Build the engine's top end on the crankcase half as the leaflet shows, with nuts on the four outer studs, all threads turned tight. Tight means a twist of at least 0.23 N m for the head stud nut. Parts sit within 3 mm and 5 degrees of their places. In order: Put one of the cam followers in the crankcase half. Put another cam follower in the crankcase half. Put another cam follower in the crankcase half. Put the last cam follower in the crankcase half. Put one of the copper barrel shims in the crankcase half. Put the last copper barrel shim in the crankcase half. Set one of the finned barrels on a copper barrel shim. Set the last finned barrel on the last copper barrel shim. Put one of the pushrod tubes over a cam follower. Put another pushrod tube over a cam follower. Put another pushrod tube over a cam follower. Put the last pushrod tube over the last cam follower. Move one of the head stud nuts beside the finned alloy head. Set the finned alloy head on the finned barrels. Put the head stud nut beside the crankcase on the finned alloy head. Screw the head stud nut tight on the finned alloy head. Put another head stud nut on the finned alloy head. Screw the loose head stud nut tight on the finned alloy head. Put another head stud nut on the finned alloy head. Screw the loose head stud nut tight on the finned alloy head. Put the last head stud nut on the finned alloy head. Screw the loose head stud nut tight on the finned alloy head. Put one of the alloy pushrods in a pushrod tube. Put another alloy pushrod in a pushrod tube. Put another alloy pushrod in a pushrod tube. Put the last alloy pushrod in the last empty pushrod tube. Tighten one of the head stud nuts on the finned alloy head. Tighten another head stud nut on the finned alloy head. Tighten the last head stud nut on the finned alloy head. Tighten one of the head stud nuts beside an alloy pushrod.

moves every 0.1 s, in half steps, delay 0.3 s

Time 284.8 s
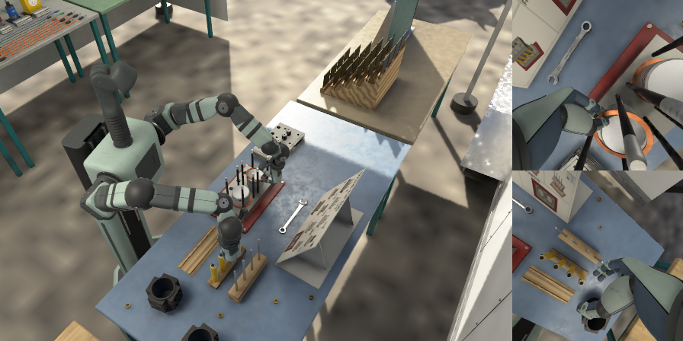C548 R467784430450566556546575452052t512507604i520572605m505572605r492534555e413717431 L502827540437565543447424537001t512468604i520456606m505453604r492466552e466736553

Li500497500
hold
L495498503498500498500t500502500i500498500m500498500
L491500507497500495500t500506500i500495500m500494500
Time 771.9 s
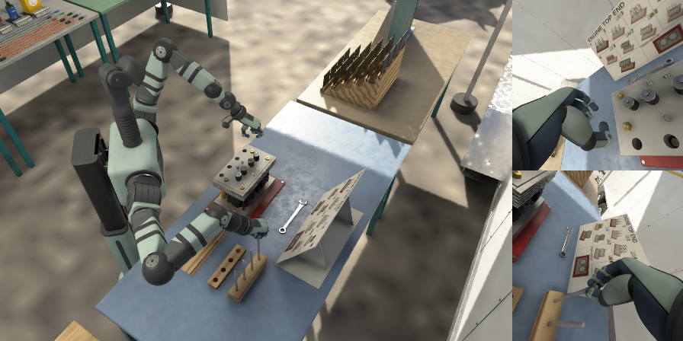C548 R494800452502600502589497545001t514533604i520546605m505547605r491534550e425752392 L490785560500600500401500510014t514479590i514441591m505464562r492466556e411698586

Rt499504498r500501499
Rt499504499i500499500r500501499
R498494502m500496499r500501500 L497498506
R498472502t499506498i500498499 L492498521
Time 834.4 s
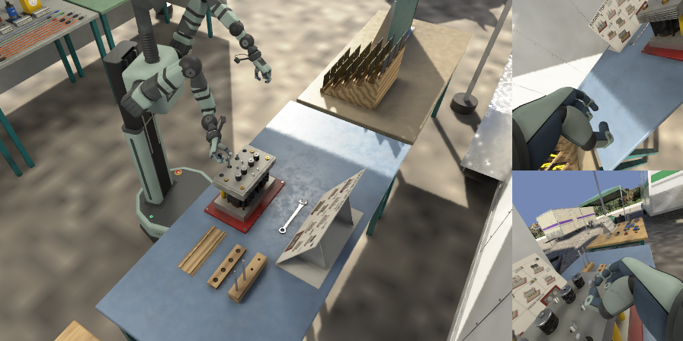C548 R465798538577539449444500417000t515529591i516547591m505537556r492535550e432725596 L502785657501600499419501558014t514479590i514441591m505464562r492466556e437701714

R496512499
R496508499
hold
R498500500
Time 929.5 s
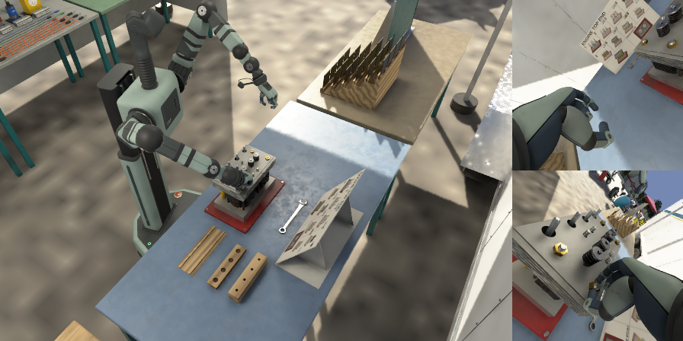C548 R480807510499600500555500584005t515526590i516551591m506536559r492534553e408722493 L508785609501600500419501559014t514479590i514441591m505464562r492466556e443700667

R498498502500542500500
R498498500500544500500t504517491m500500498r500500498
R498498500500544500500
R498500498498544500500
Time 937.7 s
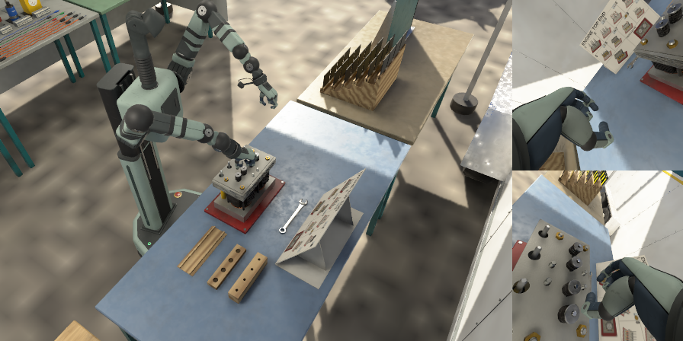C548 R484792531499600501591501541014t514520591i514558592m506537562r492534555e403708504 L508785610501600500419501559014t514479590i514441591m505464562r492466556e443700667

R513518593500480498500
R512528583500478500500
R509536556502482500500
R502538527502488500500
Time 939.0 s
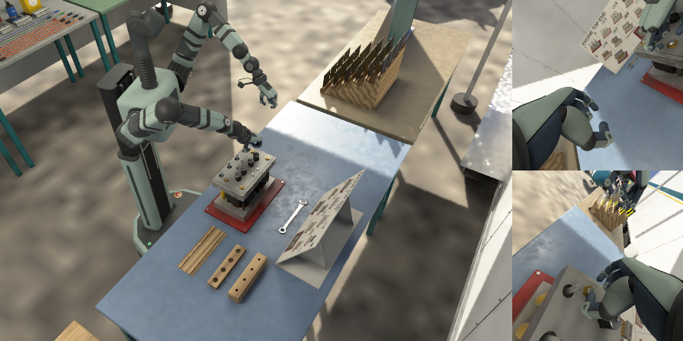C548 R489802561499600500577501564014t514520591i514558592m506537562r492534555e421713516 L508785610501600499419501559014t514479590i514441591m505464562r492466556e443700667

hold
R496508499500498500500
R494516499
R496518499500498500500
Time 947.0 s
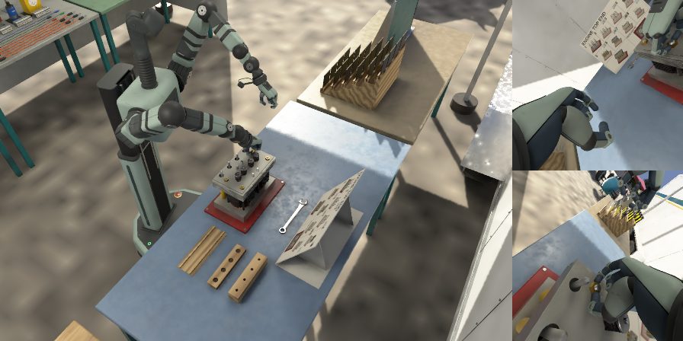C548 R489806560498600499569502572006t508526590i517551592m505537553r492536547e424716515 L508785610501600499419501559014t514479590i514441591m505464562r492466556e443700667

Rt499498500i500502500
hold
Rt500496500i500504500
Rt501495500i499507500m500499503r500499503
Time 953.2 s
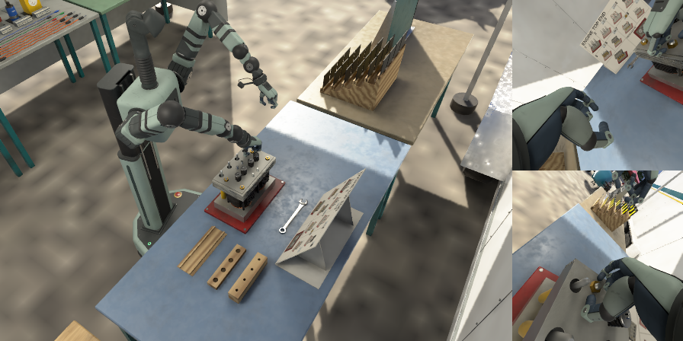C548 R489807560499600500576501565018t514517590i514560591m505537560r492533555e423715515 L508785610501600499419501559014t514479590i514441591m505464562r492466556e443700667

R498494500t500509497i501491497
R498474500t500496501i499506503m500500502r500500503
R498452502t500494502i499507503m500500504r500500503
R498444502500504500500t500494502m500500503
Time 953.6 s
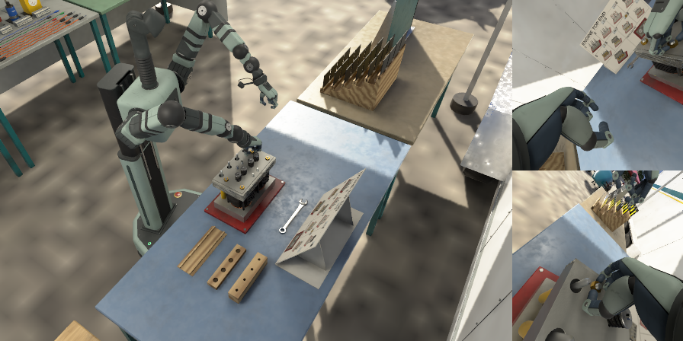C548 R489807560499600500576501565007t514525589i515553589m505537559r492534552e423715515 L508785610500600500419501559014t514479590i514441591m505464562r492466556e443700667

R498450500500512500500t500497501i500502501
R498458500500522500500t499500500i500499500
R496466497500530500500t500501499i500498499
R495472495500534500500i500499499
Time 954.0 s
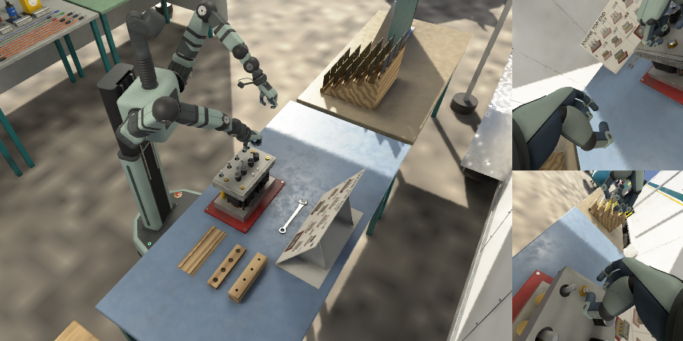C548 R489796560499600500579501562016t514520591i514560592m505536562r492534555e418710516 L508785610501600499419501559014t514479590i514441591m505464562r492466556e443700667

R491478490500536500500
R487488482500536498500
R482496477500534500500
R480500472500534500500
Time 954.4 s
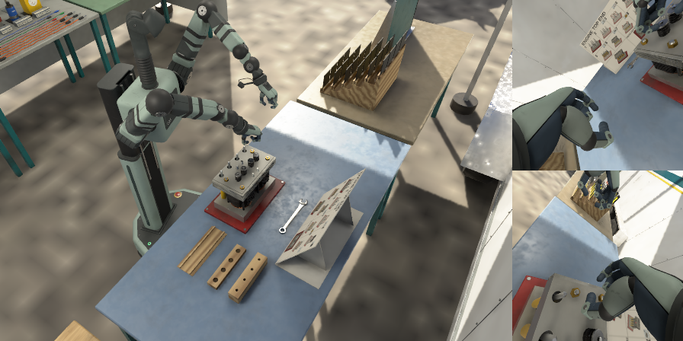C548 R488790559499600501592501540014t514520590i514558591m505536562r492534555e413705520 L508785610500600499419501559014t514479590i514441591m505464562r492466556e443700667

R481502470500536500500
R479502470498536500500
R478502472498534500500 L496498497
R478500474500534500500 L496500485500506500500
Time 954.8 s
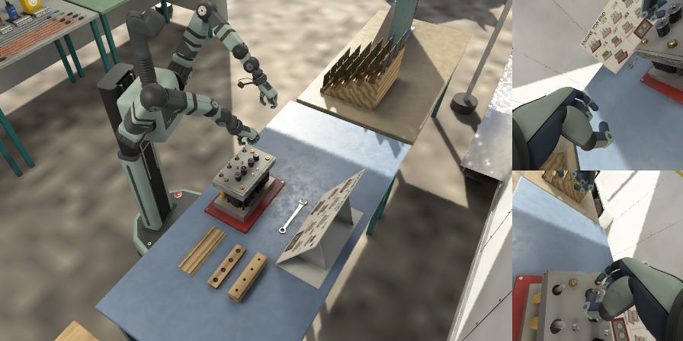C548 R485790553499600501599501514014t514520590i514558591m505536562r492534555e409701522 L508785610501600500419501559014t514479590i514441591m505464562r492466556e443700667

R478502472500534500500 L497504471500510500500
R481502470500534500500 L498506461500512500500
R480502472500536500500e500496512 L497506455500516500500
R480502472500536500500 L496506449500518500500
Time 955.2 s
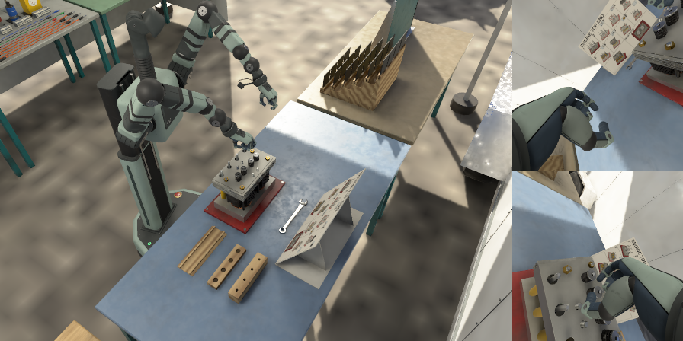C548 R480791547500600500599500487014t514521590i514558591m505536562r492534555e407699525 L507785607500600499421501562014t514479590i514441591m505464562r492466556e444701665

R478502472500534502500 L495508444500520500500
R478502472500534500500 L496508440500520500500
R478502472498536500500 L496508440500520498500
R478504472498536500500 L496508440498522498500
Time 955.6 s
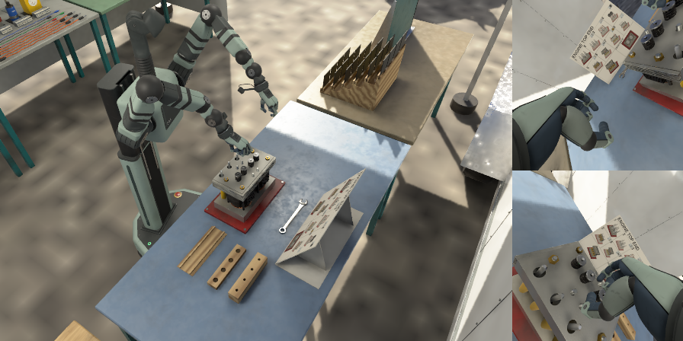C548 R476791541499600501592501461014t514521590i514558591m505536562r492534555e406698528 L507787595500600500430500572014t514479590i514441591m505464562r492466556e449702658

R478502474500534500500 L496508440500522500500
R480502472500534500500 L496508440500520500500
R481502470500534500500 L496508439498520500500
R478502472500534500500 L498508441500522500500
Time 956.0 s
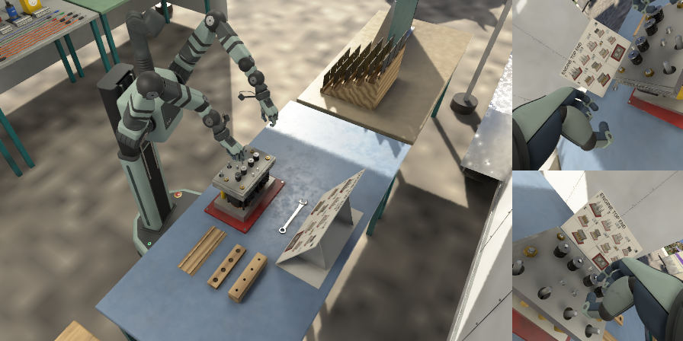C548 R472792535500600500578500437014t514521590i514558591m505536562r492534555e407697532 L507789582500600500443500582014t514479590i514441591m505464562r492466556e454705650

R478502474500536502500 L496508440500522500500
R480504474500536502500 L496508440500520500500
R482504475500534500500 L496508440498520500500
R482508477500534500500 L497510445498520500500
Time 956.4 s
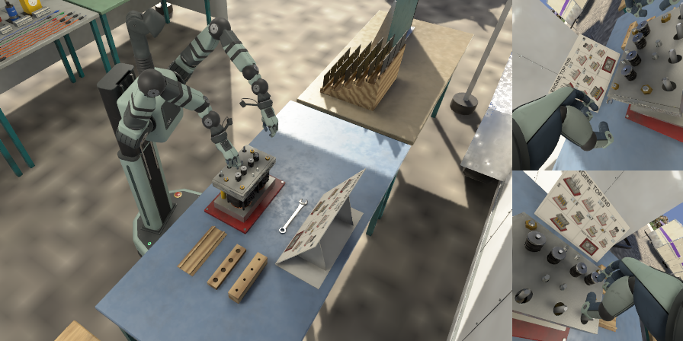C548 R468793528499600500558501418014t514520590i514558591m505536562r492534555e408697535 L507792569500600500457500590014t514479590i514441591m505464562r492466556e458709641

R483512479500536500500 L496514449500520498500
R487514484500536500500 L497518455500520498500
R488516488500534500500 L496520463500520500500
R491522492500532500500 L498522475500516500500
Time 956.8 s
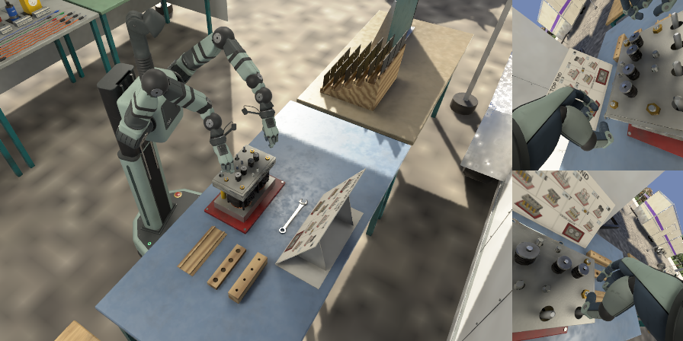C548 R465795523500600501534501406014t514521590i514558591m505536562r492534555e411698536 L506794556500600500472500596014t514479590i514441591m505464562r492466556e462714631

R495524495500532500500 L497522483498514500500
R494518497500526500500 L497522491498512500500
R496512501500516500500 L499520496500508500500
R496508501500508500500 L498512500500504500500
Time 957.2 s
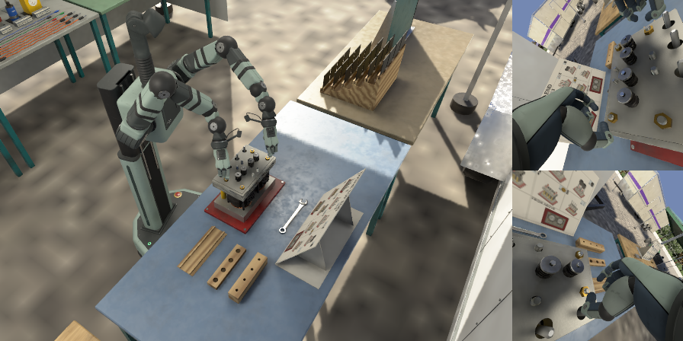C548 R463799520500600501508501400014t514521590i514558591m505536562r492534555e417702538 L506799549500600500485500599014t514479590i514441591m505464562r492466556e465720626

hold
hold
R498498502
hold
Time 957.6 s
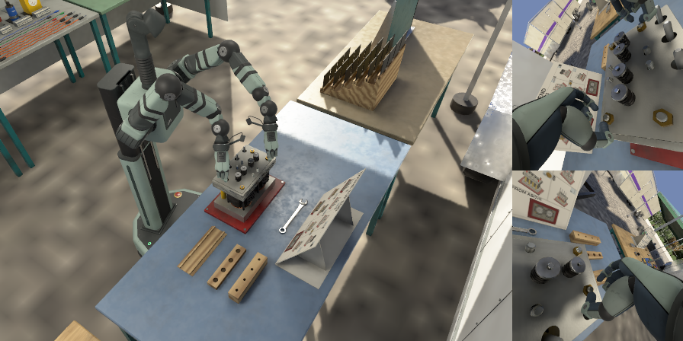C548 R463801520500600501500501400014t514521590i514558591m505536562r492534555e419704538 L506802549500600499489501599014t514479590i514441591m505464562r492466556e466723625

hold
R500498500
hold
R498498502
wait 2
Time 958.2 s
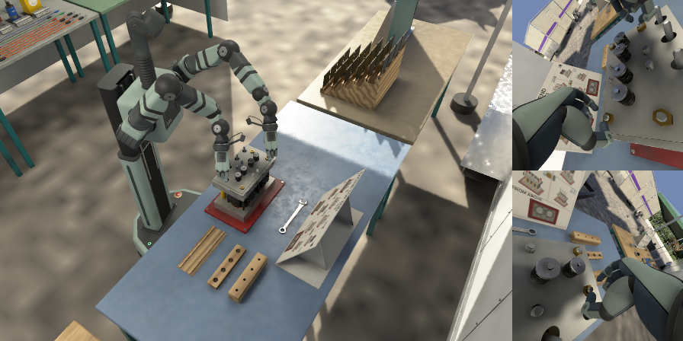C548 R463801521500600501500501400014t514521590i514558591m505536562r492534555e419704538 L506802549500600499489501599014t514479590i514441591m505464562r492466556e466723625

L494506499500492500500
L492514501502486498500
L492518501502490498500
L496516501t500499500i500501500
L498510502t501496500i501505500
hold
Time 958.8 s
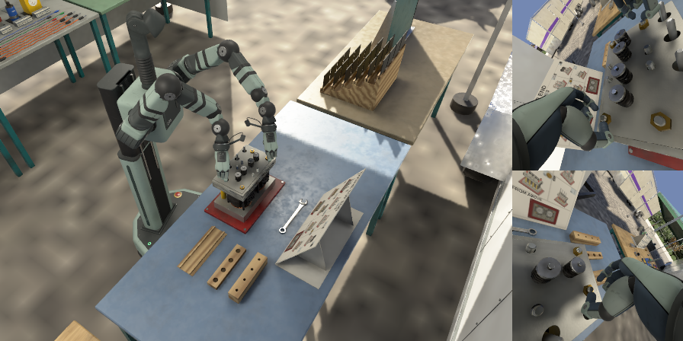C548 R463801521500600501500501400014t514521590i514558591m505536562r492534555e419704538 L506804549501600500483500599014t514479590i514441591m505464562r492466556e466722624

Lt500496500i500505500
Lt500499500i500504500
Lt499503500i500504500
Lt500503500i501505500
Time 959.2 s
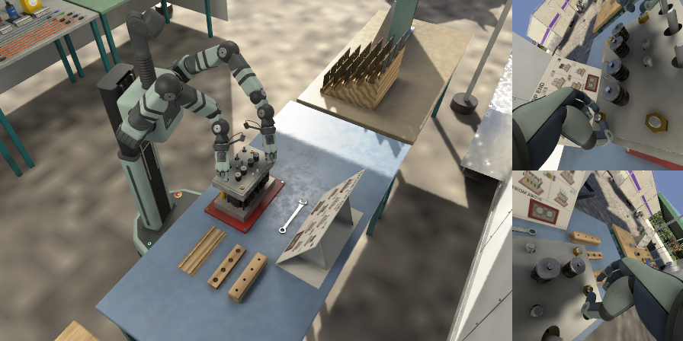C548 R463801521500600501500501400014t514521590i514558591m505536562r492534555e419704538 L506806549501600500482500598009t515476590i515446591m505464562r492466556e466723624

Lt500498499i500502499
Lt501490496i501508495m500500498r500500498
Lt502483493i503513491m500500497
Lt502484493i503514491r500500497
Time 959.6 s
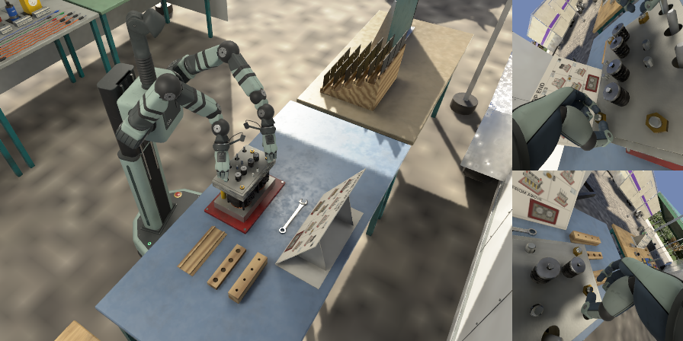C548 R463801520500600501500501400014t514521590i514558591m505536562r492534555e419704538 L506806549501600500482500598008t514478590i515450592m505464562r492466556e466723624

Lt502483492i503516490m500500497
L498498502500502500500m500500497r500500498
L498498502500518500500r500500498
L496500499500536500500m500500497r500500498
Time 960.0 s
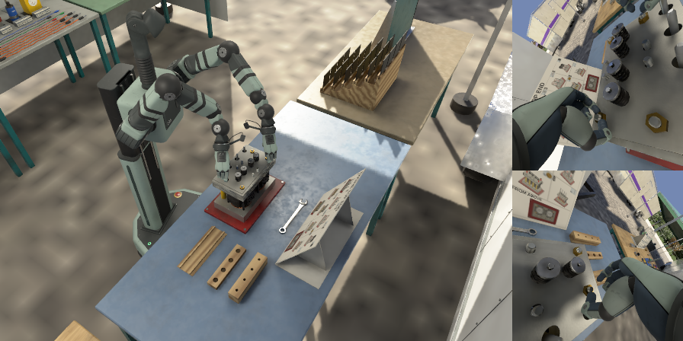C548 R463801521500600501500501400014t514521590i514558591m505536562r492534555e419704538 L506806549501600500482500598006t514475590i515449591m505464559r492466553e466723624

L496500499500542500500
L496500499500544500500m500500497r500500498
L496500499500544500500
L496500501500544500500
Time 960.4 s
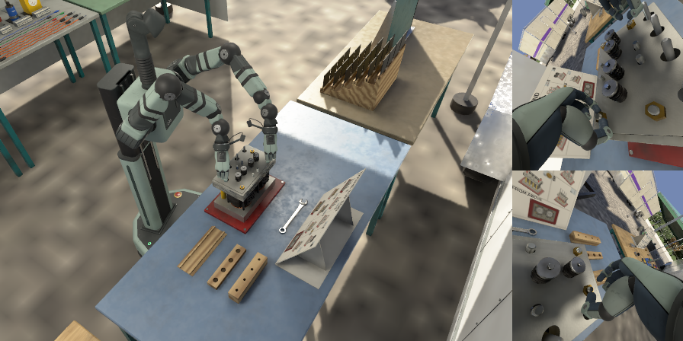C548 R463801521500600501500501400014t514521590i514558591m505536562r492534555e419704538 L506806549501600500504500600006t517475590i516449592m505464555r492466551e468727624

L496502501500544500500i503517489m500499499r500499498
L498502502500540500500
L500502502500526500500
hold
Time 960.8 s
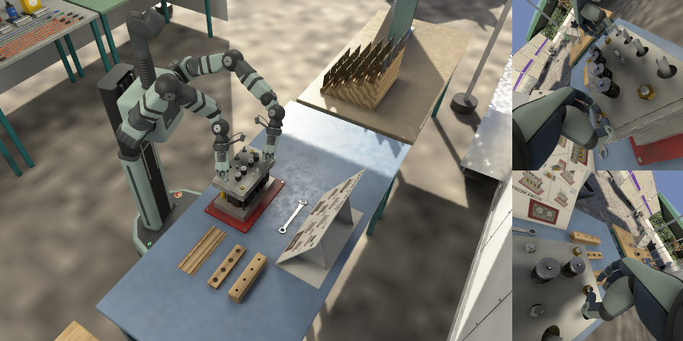C548 R463801520500600501500501400014t514521590i514558591m505536562r492534555e419704538 L505806549501600500536500593006t518475591i516449592m506463553r492466549e471734621

Lt496483491r500499499
hold
Lt497487493i503513492
Lt499495498i501505498
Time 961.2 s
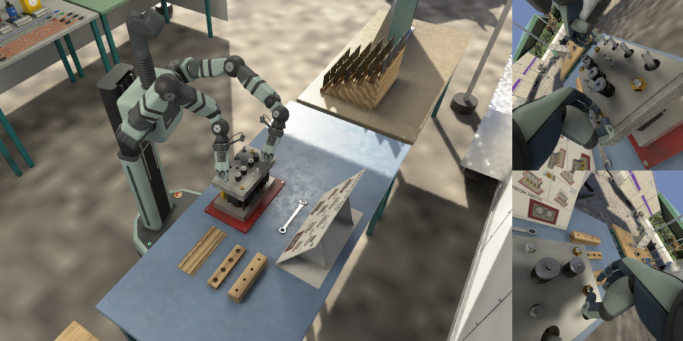C548 R463801520500600501500501400014t514521590i514558591m505536562r492534555e419704538 L505806549501600500547500588006t519475591i515449592m505463553r492464547e472737619

Lt500501500i500499500r500501501
hold
Lt500502500
Lt500502500i500499500
Lt500504501i500497500
Lt498505500i499492500m500501503r500501502
Lt497503500i499492499m500500505r500501505
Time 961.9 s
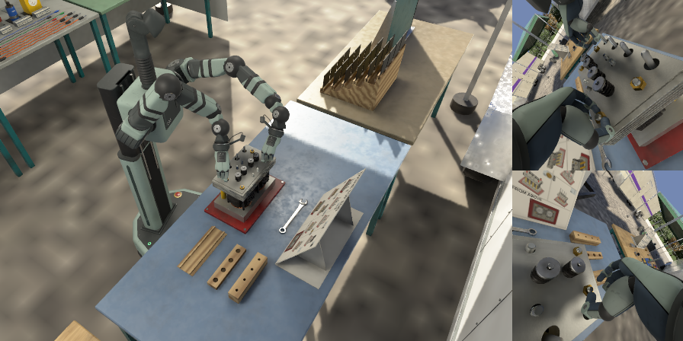C548 R463801521500600501500501400014t514521590i514558591m505536562r492534555e419704538 L505806549501600500547500588008t519476591i515448592m505463553r492465548e472738620

Lt496501499m500500505
Li500499500m500500505r500500505
Lt498499500i500501500m500500504
Li500502500m500500504r500500503
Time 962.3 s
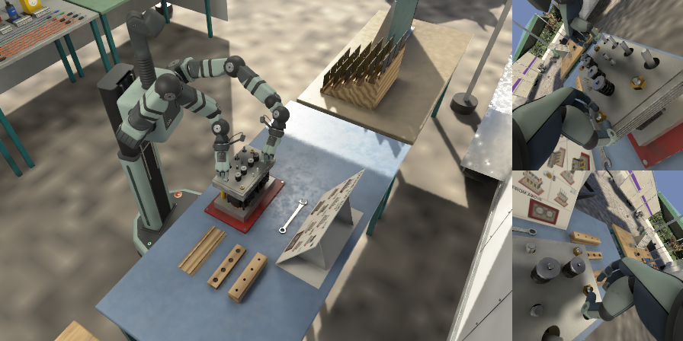C548 R463801521500600501500501400014t514521590i514558591m505536562r492534555e419704538 L506806549501600500547500588016t517480591i514441591m505463557r492466551e472738620

hold
Lt499500500
L496498499500494500500
L496498501498462500500
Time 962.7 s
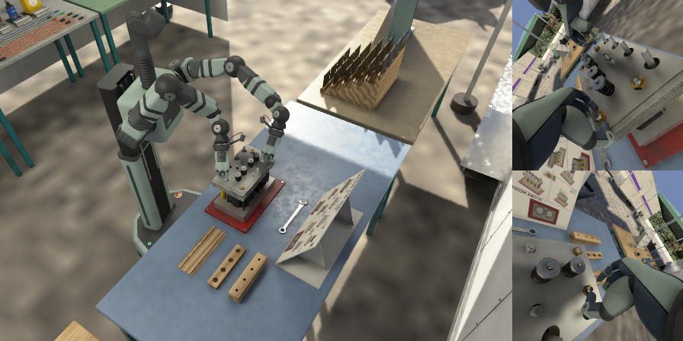C548 R463801521500600501500501400014t514520590i514558591m505536562r492534555e419704538 L506806549501600500547500588015t515479591i514441591m505463562r492466555e472738620

L497498504498428500500
L495496503500414500500e480440525
L495498503500418500500t500499500i500501500
L500498502500450498500t501495500i501505500
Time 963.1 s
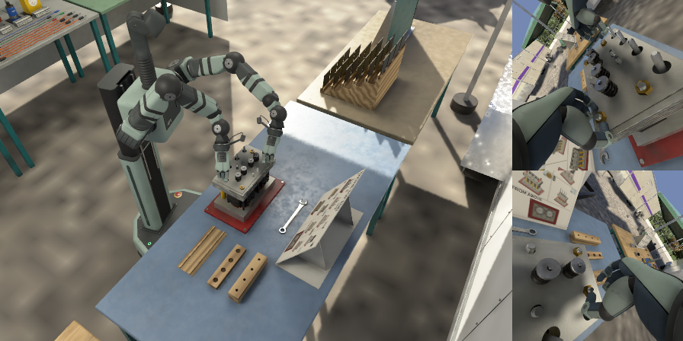C548 R463801520500600501500501400014t514521590i514558591m505536562r492534555e419704538 L506807549501600500520500598015t514479590i514442591m505463562r492466556e470730623

L500500500500484498500
Li500504500
Lt500498500i500504500
Lt499503500i500504501
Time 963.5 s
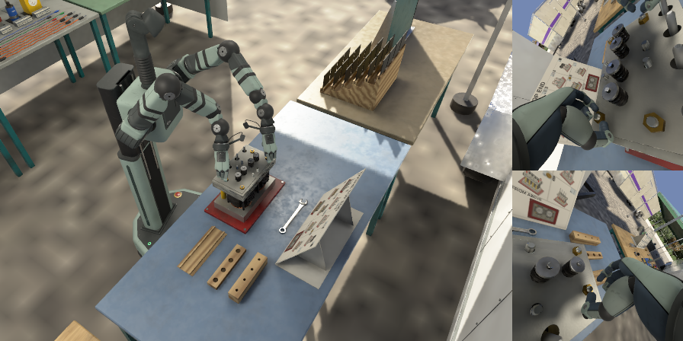C548 R463801520500600501500501400014t514521590i514558591m505536562r492534555e419704538 L505806549501600500480500598010t515476591i515445591m505463562r492466556e466723625

Li500505501
Lt500498498i501503498
Lt501490496i502508494m500500497r500500498
Lt502484493i503513491
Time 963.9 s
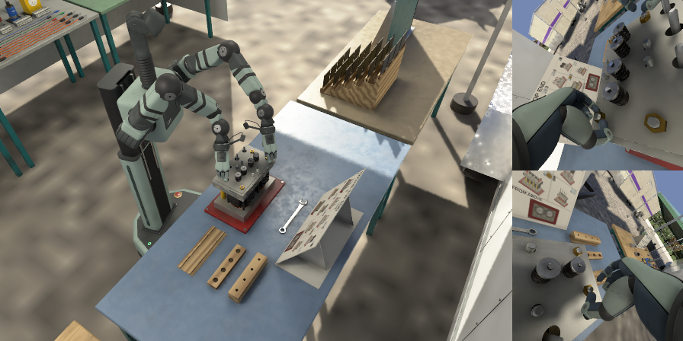C548 R463801521500600501500501400014t514521590i514558591m505536562r492534555e419704538 L505806549501600500480500598009t514477591i515448593m506463562r492466556e466723625

Lt502484493i503514491r500500497
Lt502484492i503516490m500500497
L498498502500502500500t502484492r500500498
L498498502500518500500m500500497r500500498
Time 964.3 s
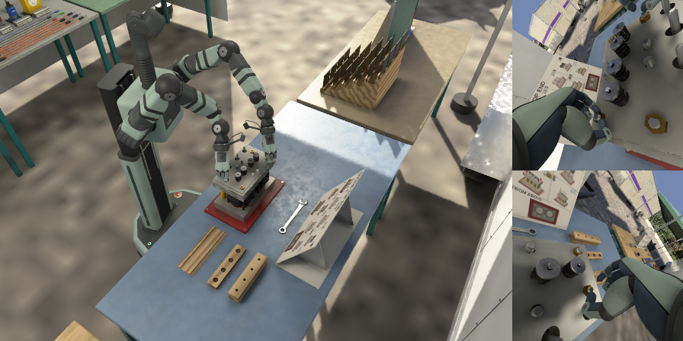C548 R463801520500600501500501400014t514521590i514558591m505536562r492534555e419704538 L505806549501600500481500598006t514474590i515449591m506463560r492466554e466723625

L498498500500534500500t502484492m500500497r500500498
L496498499500542500500
L496498499500544500500m500500498r500500498
L496500499500544500500m500500498r500500498
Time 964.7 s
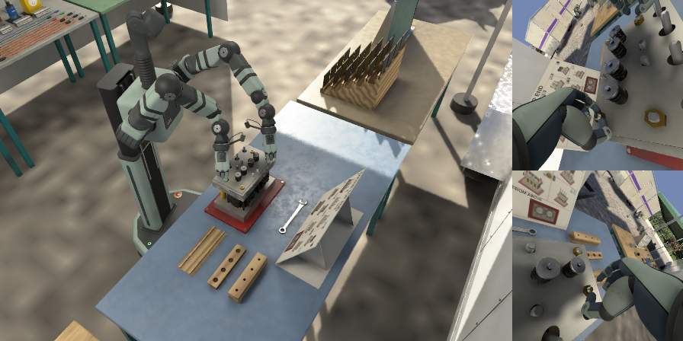C548 R463801521500600501500501400014t514521590i514558591m505536562r492534555e419704538 L506806549501600500494500600006t516474590i516449592m506463556r492466551e468725625

L496500501500544500500
L496500501500544500500
L496500501500540500500t497484491i503517489m500499499r500499499
L498500502498524500500
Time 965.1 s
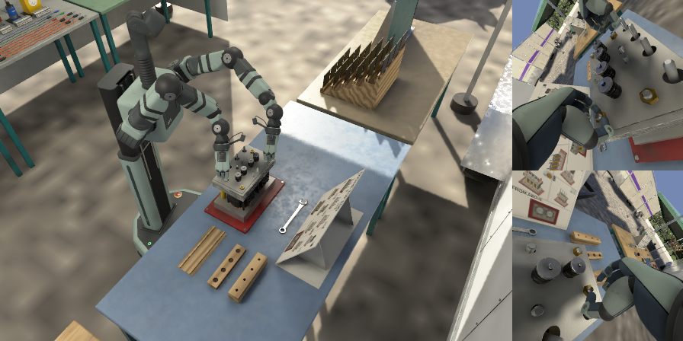C548 R463801521500600501500501400014t514521590i514558591m505536562r492534555e419704538 L505806549501600500527500596006t518474590i515449592m506463554r492466549e470731622

hold
Lt498483490i502516490r500499499
hold
Lt499487493i501512493
